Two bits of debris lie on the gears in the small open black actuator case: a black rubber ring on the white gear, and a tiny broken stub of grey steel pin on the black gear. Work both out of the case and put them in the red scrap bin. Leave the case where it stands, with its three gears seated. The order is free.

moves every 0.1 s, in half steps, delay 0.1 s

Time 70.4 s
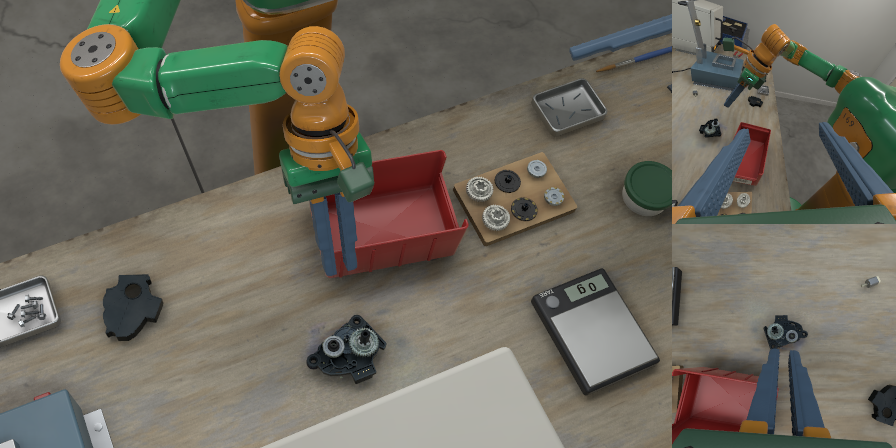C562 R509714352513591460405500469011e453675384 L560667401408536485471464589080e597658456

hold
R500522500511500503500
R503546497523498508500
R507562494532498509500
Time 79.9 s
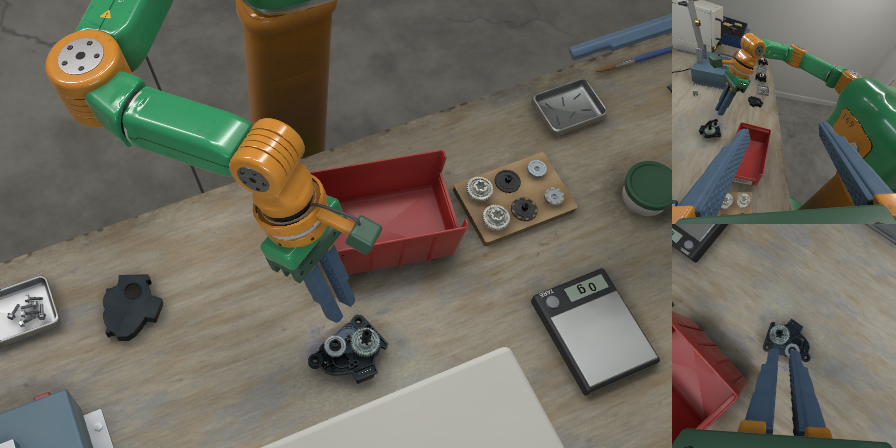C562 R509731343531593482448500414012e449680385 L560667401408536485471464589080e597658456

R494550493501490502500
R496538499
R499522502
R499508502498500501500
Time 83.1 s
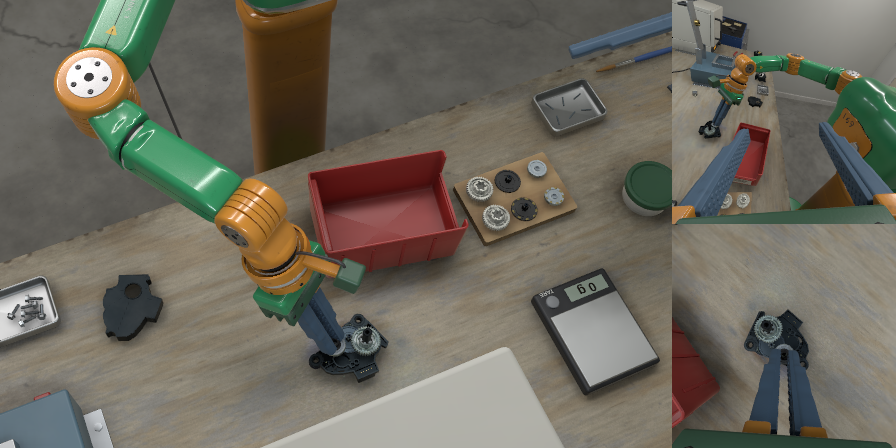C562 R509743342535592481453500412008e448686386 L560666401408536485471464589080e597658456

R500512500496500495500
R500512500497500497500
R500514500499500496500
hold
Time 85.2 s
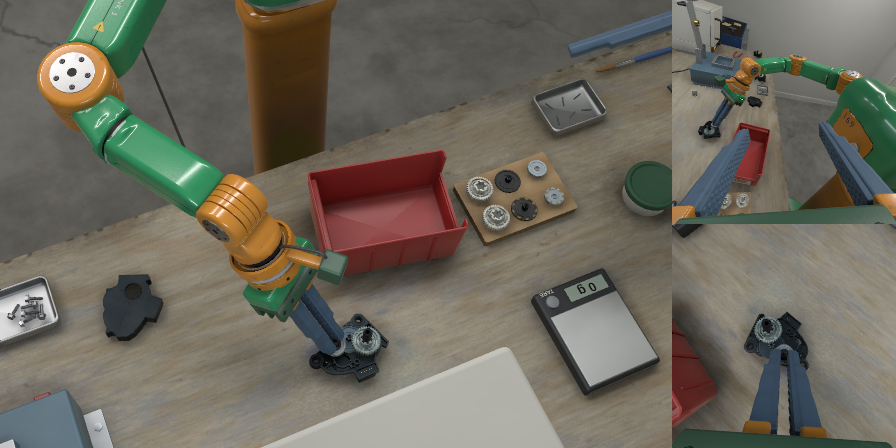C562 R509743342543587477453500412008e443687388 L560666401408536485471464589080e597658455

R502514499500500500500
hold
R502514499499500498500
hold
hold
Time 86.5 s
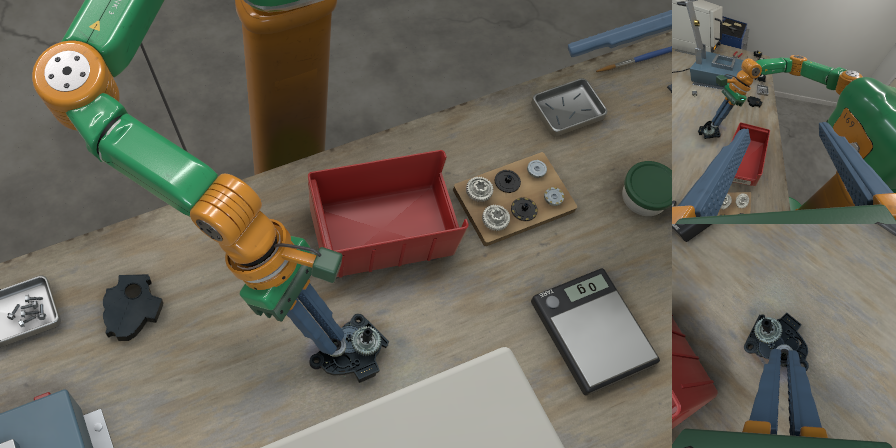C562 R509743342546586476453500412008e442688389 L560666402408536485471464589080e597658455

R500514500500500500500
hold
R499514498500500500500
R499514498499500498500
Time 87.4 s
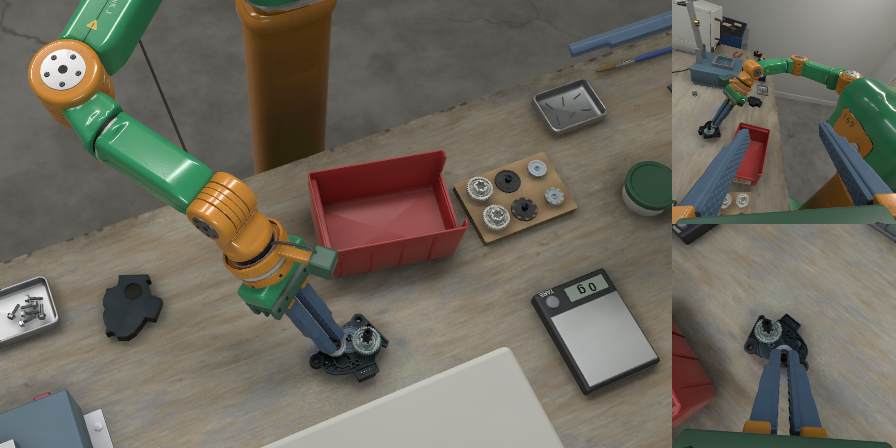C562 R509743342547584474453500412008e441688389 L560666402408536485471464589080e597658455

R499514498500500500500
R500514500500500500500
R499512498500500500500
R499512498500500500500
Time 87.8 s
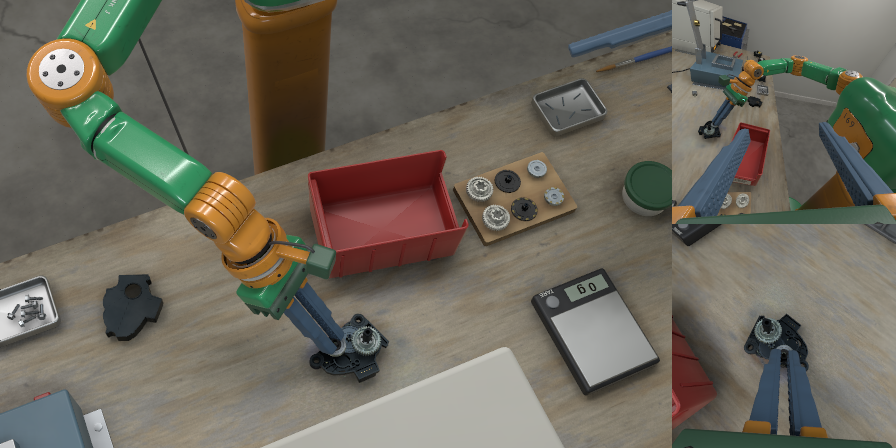C562 R509743342548583474453500412008e440688390 L560666401408536485471464589080e597658455

hold
R499512498500500500500
hold
hold
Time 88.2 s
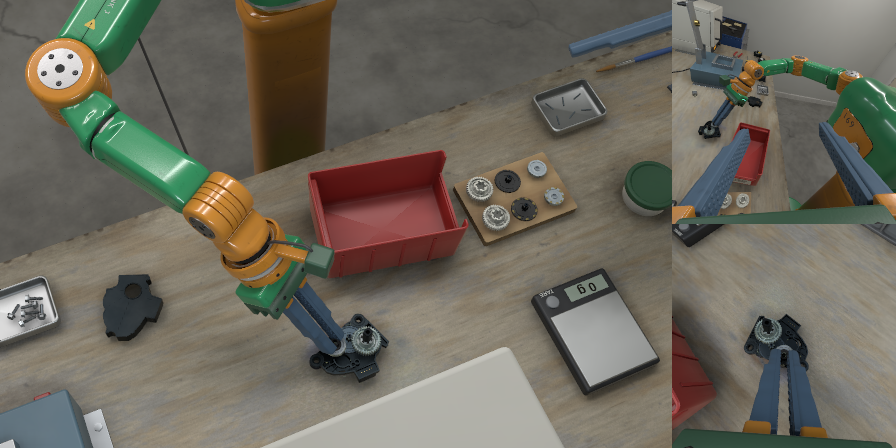C562 R509743342549583474453500412008e440688390 L560666401408536485471464589080e597658455

hold
R499514498500500500500
hold
R499514498499500498500
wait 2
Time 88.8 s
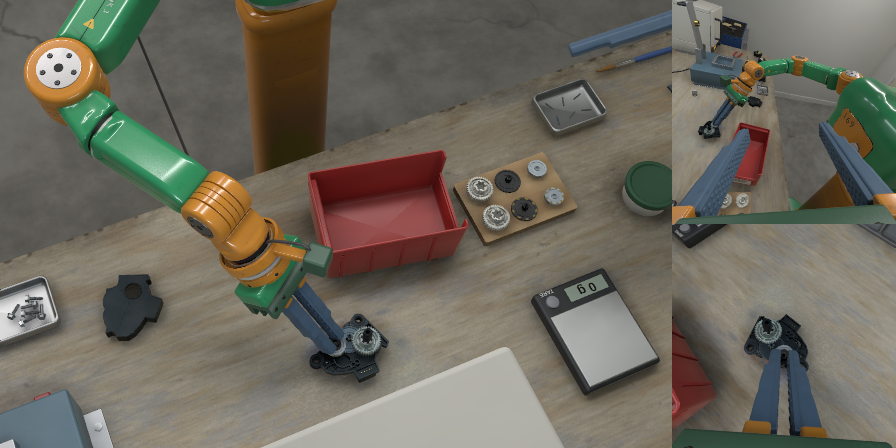C562 R509743342551582473453500412008e439689390 L560666402408536485471464589080e597658455

hold
R499514498500500500500
hold
hold
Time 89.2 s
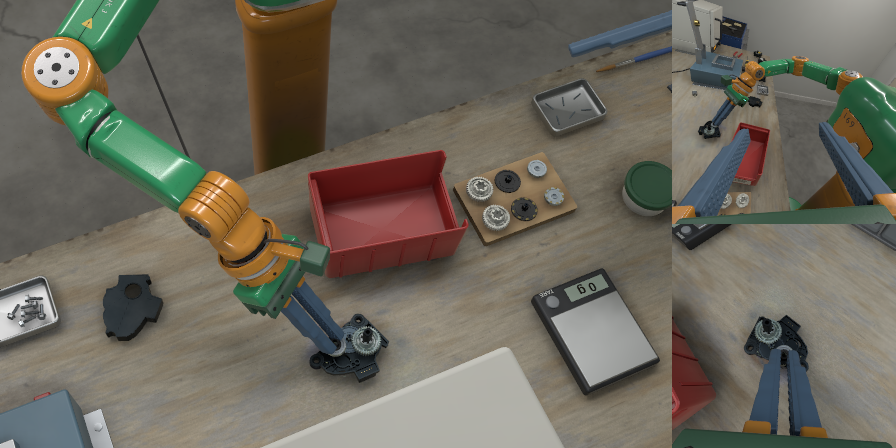C562 R509743342551581472453500412008e439689391 L560666402408536485471464589080e597658455

R499514498500500500500
hold
hold
R499514498502500499500
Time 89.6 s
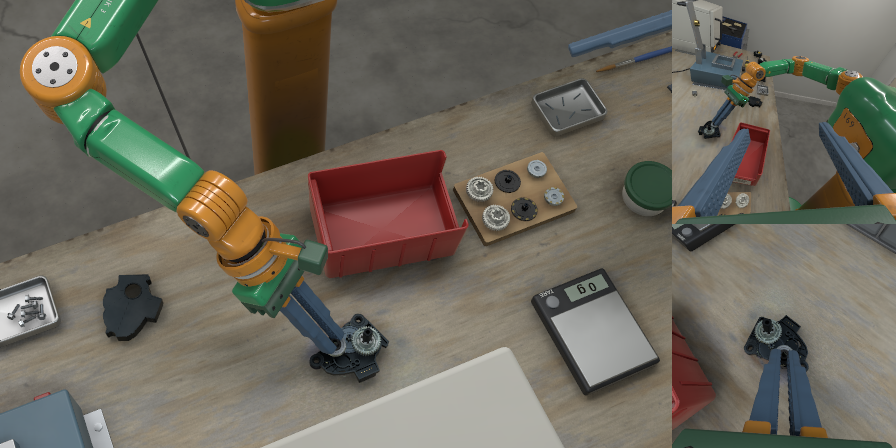C562 R509743342552581472453500412008e438689391 L560666402408536485471464589080e597658455

hold
R499514498500500500500
hold
R499514498500500500500
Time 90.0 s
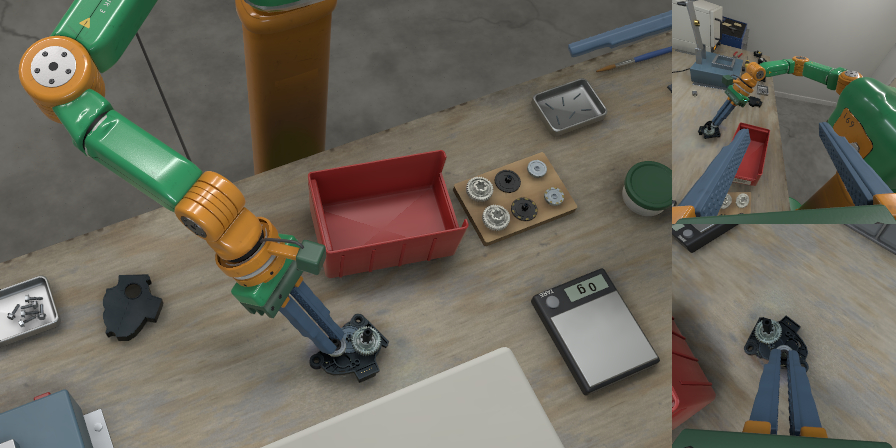C562 R509743342553580471453500412008e438689391 L560666402408536485471464589080e597658455

hold
R498514499500500500500
R498514499500500500500
hold
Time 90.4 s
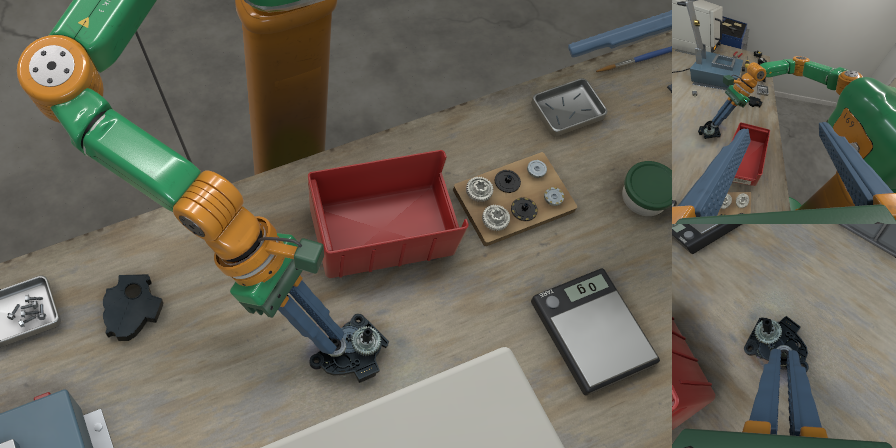C562 R509743342554579471453500412008e437689392 L560666401408536485471464589080e597658455

R499514498502500499500
hold
R499514498500500500500
hold
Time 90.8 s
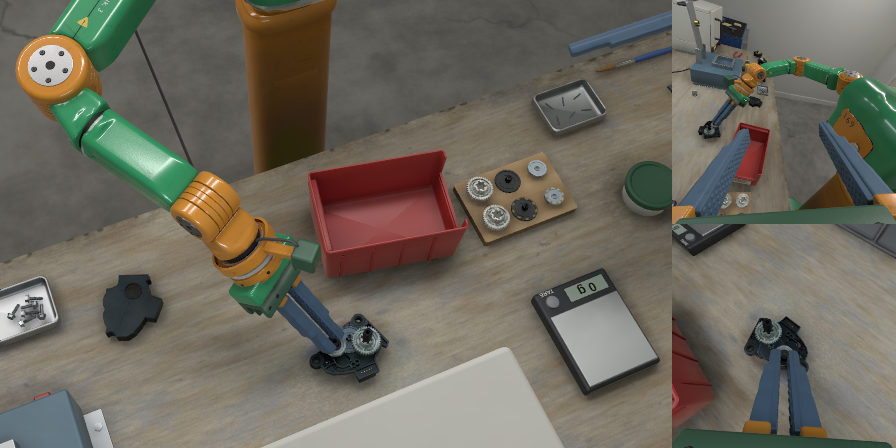C562 R509743342555578471453500412008e437689392 L560666402408536485471464589080e597658455

hold
R498514499
R498514499500500500500
hold
R498514499500500500500
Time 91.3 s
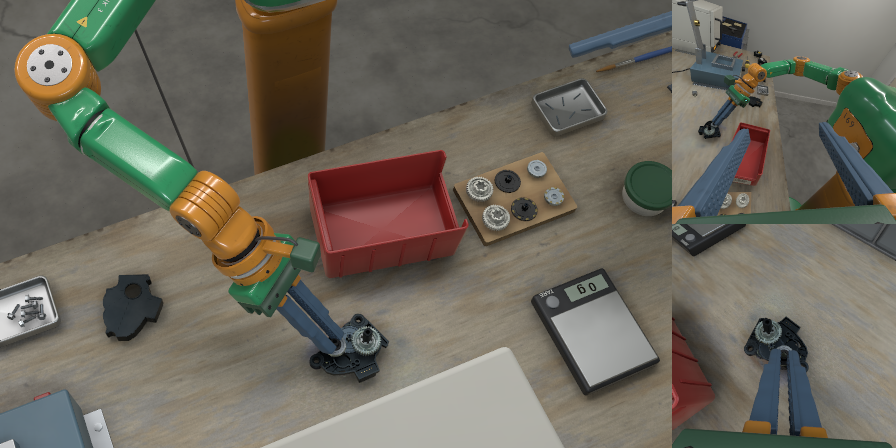C562 R509743342556578470453500412008e436689392 L560666401408536485471464589080e597658455

hold
hold
R498514499500500500500
hold
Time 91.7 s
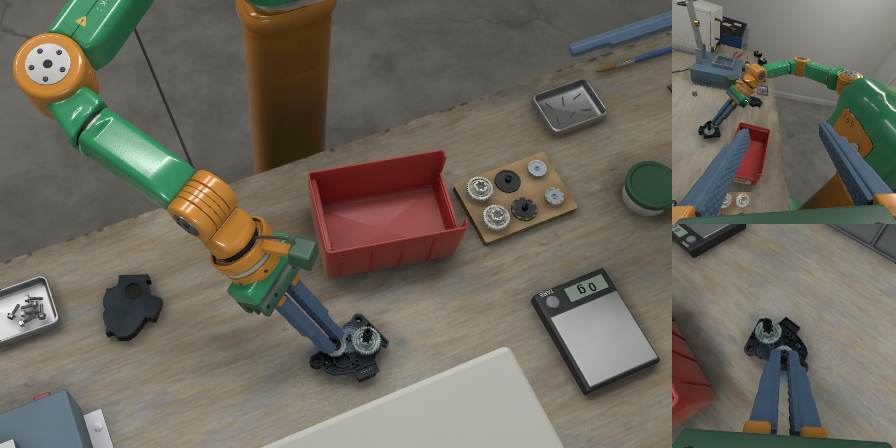C562 R509743343556577470453500412008e436689393 L560666402408536485471464589080e597658455

hold
hold
R498514499502500499500
hold
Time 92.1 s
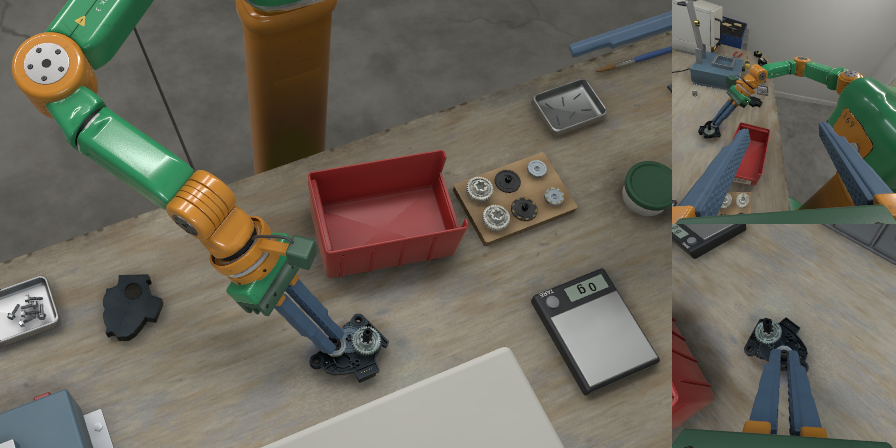C562 R509743343557576469453500412008e435690393 L560666401408536485471464589080e597658455

R498514499500500500500
hold
hold
hold
R498514499500500500500
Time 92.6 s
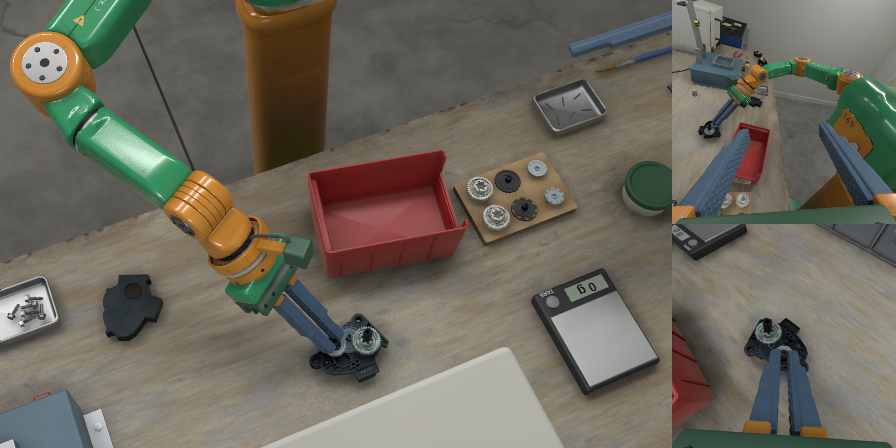C562 R509743343558575469453500412008e435690393 L560666401408536485471464589080e597658455

hold
hold
hold
R496514499500500500500
hold
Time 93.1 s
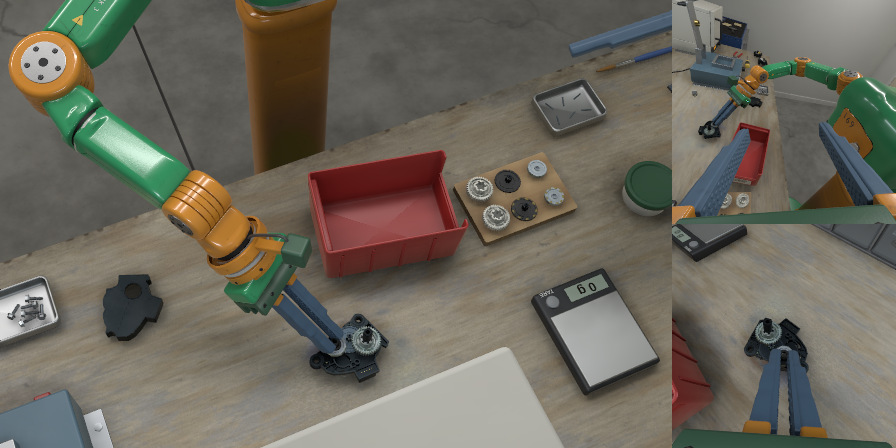C562 R509743343559574468453500412008e434690394 L560666401408536485471464589080e597658455

hold
R498514499502500501500
hold
hold
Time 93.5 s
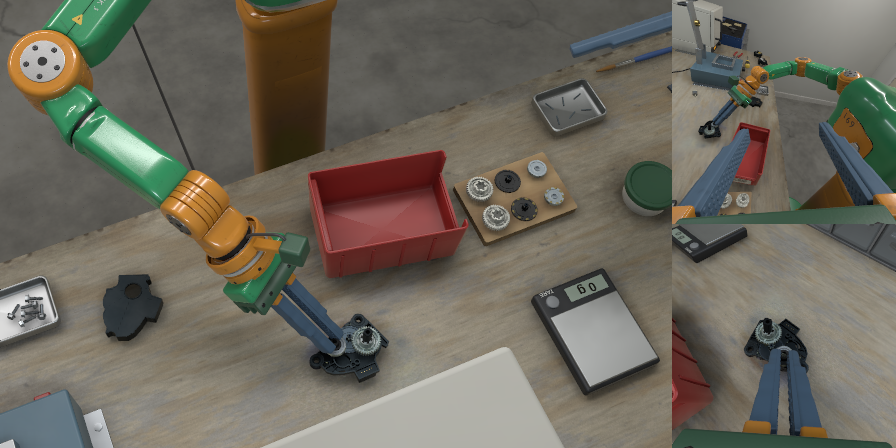C562 R509743343560573468453500412008e434690394 L560666401408536485471464589080e597658455

R496514499501500502500
hold
hold
hold
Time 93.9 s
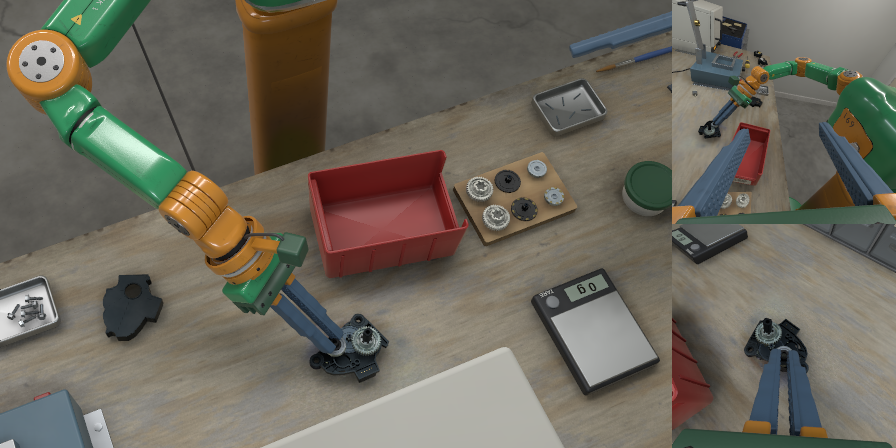C562 R509743343561573468453500412008e434690394 L560666401408536485471464589080e597658455

hold
R496514499501500502500
R496514499500500500500
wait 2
R494514500501500502500
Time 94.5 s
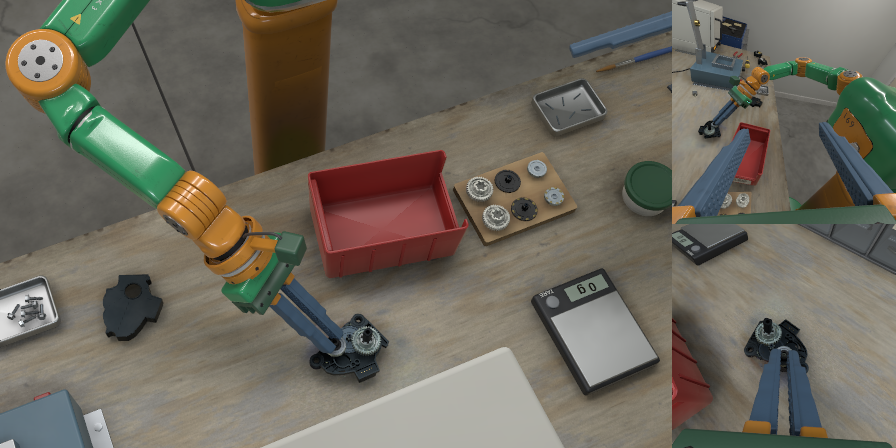C562 R509743343562572467453500412008e433690394 L560666401408536485471464589080e597658455

R494514500500500500500
hold
R494514500502500499500
hold
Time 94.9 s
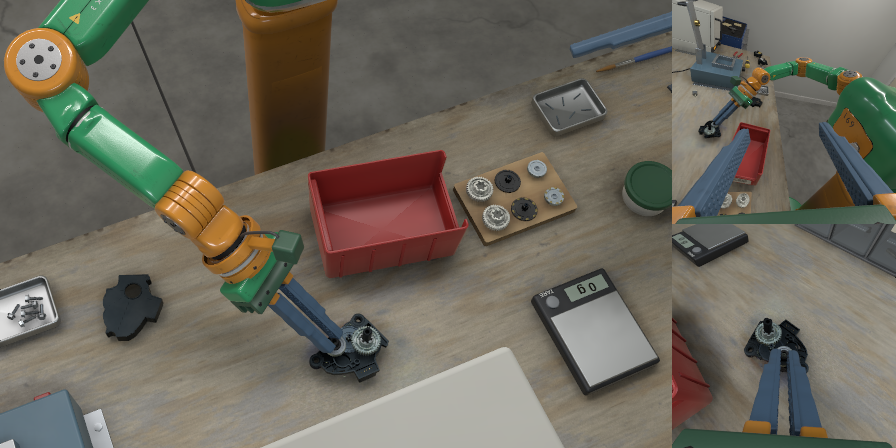C562 R509743343563570466453500412008e433690395 L561666401408536485471464589080e597658455

R494514500500500500500
hold
hold
R496514499501500502500
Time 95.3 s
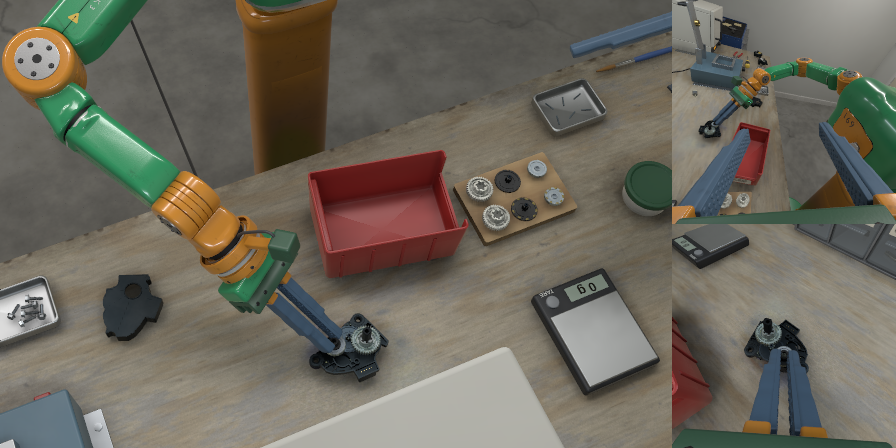C562 R509743343564569466453500412008e432690395 L561666401408536485471464589080e597658455

R494514500500500500500
hold
R494514500502500499500
hold
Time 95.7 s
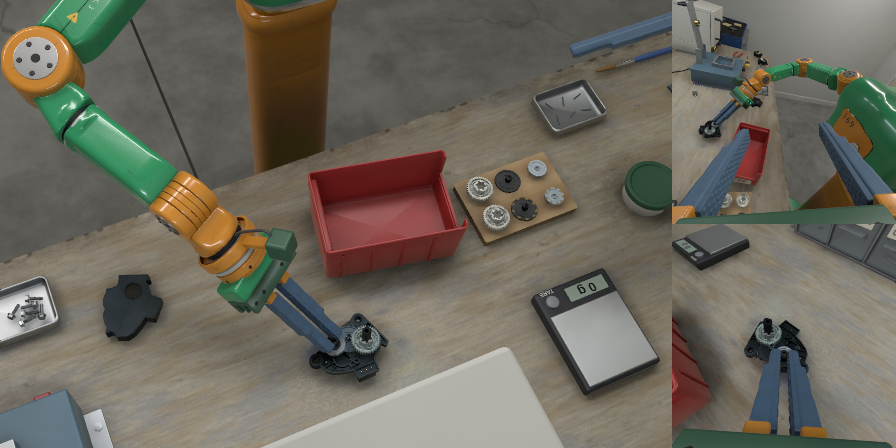C562 R509743343565567465453500412008e432691396 L561667401408536485471464589080e597658455

R496514499501502502500
R496514499501502502500
R494514500500500500500
hold
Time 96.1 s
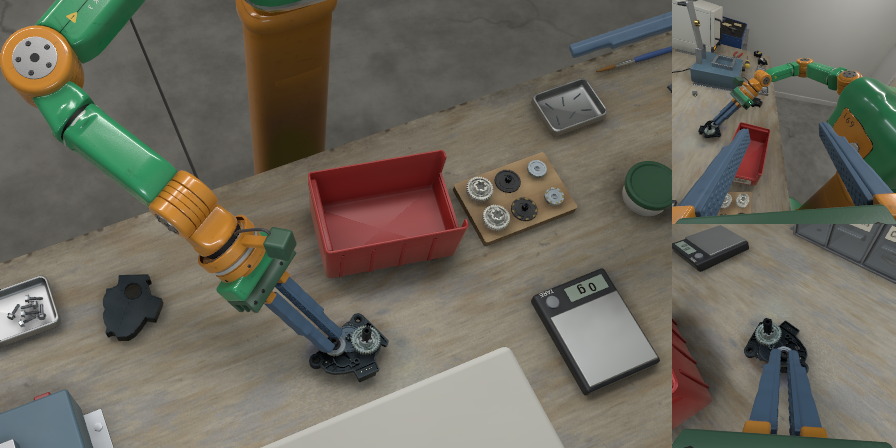C562 R509743343566566464453500412008e431691396 L560666401408536485471464589080e597658455

R493514498501500502500
R493514498501500502500
R493514498500500500500
hold
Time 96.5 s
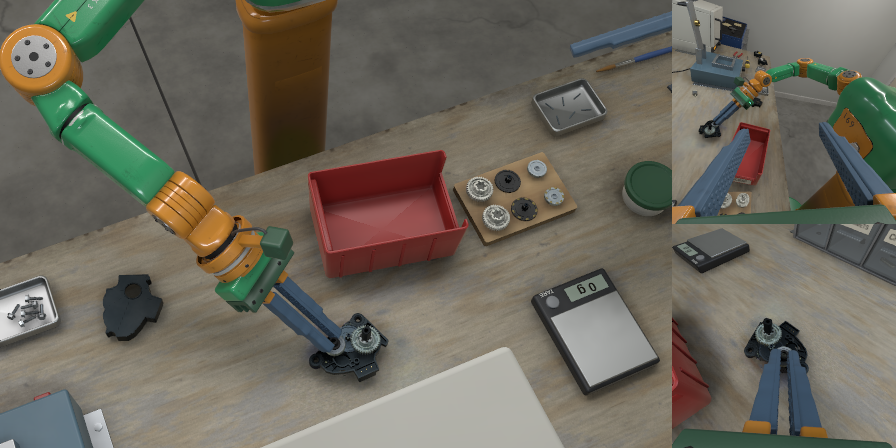C562 R509743343567565464453500412008e431691397 L561666402408536485471464589080e597658455

hold
hold
R498510501
R499504502
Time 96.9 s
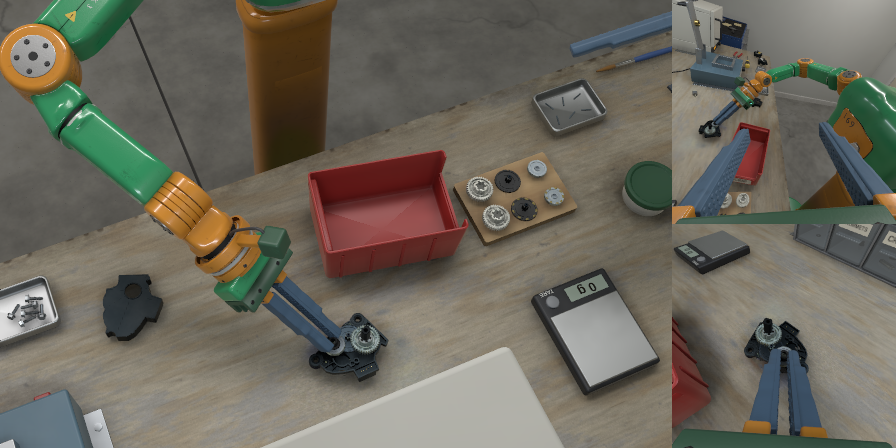C562 R509743343568564464453500412008e431691397 L561666402408536485471464589080e597658455

R499500502502500501500
R497496503
hold
R495496506
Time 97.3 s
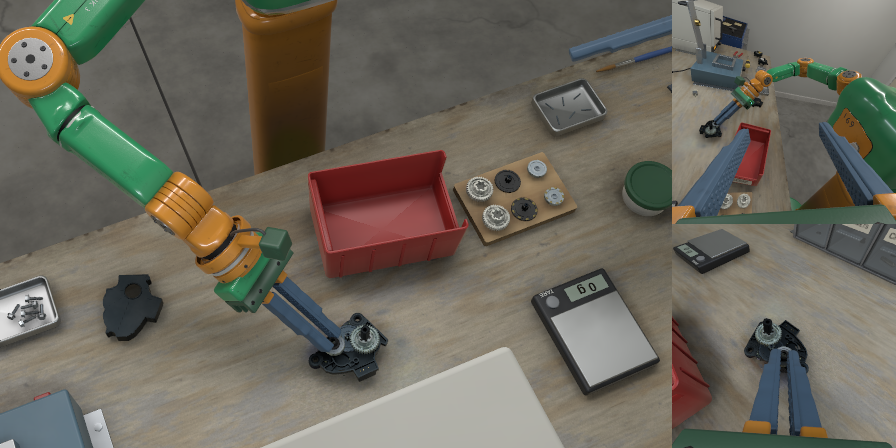C562 R508742343567565465453501412008e430690397 L560667400408536485471463589080e597658456

hold
R495498506
hold
hold
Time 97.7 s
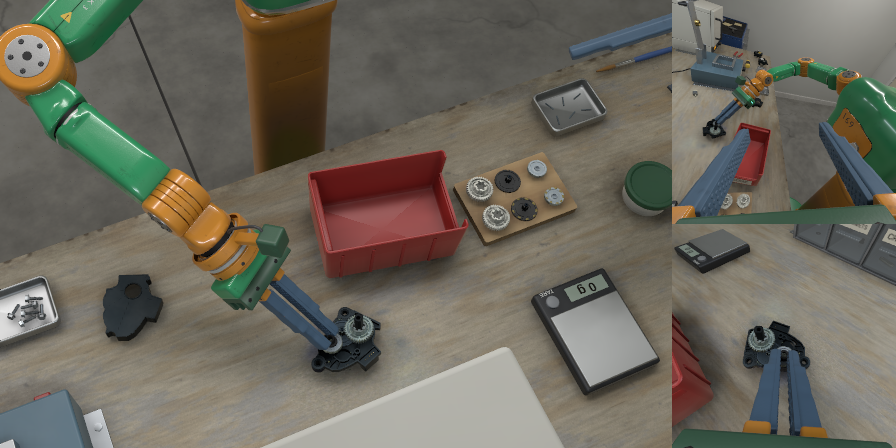C562 R508742343567565464453500412008e429690398 L560666401408536485471464589080e597658456

hold
R501500502501500504500
R503502503504500507500
R502504501507500510500
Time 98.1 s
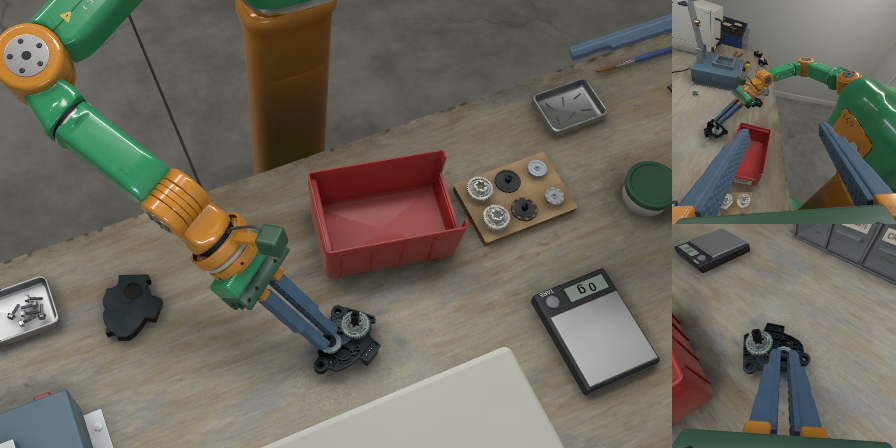C562 R508742343566567465453500412008e430690397 L560666401408536485471464589080e597658456

R502504501508500512510
R502502501504500507505
hold
hold
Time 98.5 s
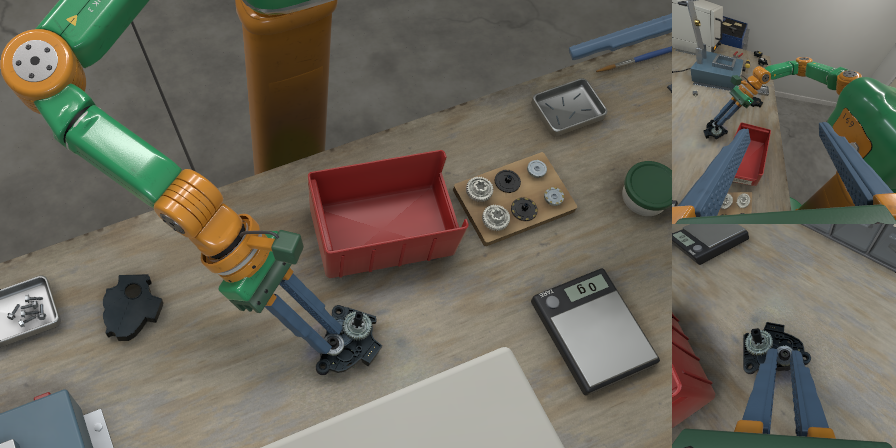C562 R508743343561572468453501412013e432690395 L560667401408536485471464589080e597658456

hold
R501496502
R501492502501498502500
R501490502503488510500
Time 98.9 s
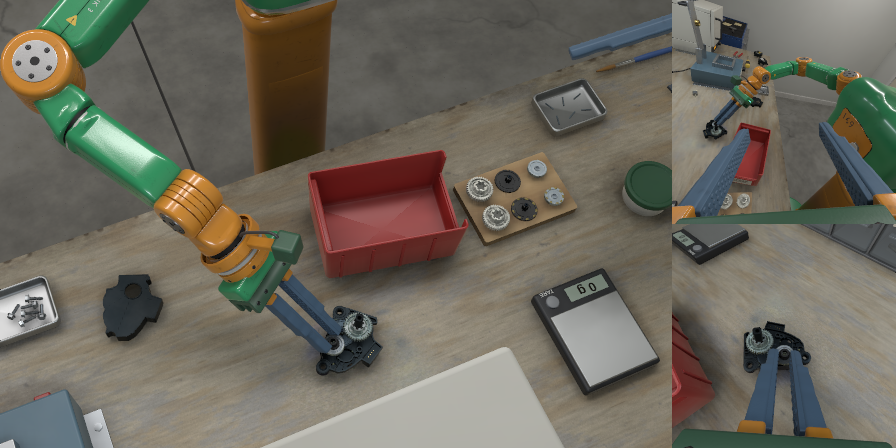C562 R508742343561572468453501412013e432689395 L560667401408536485471464589080e597658456

R501492502507478517500e525488480
R501490502508474519500e536486473
R501490502508472521500
R501494504506470521500
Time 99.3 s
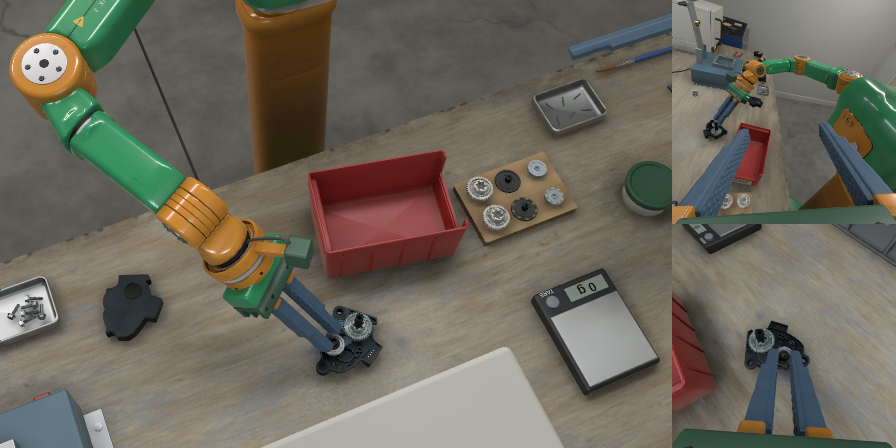C562 R508740343557580480467500406013e439687390 L560667401408536485471464589080e597658456

R501498504504470522500
R501502502504472522500
R501502502502472522500
R501502502500472521500
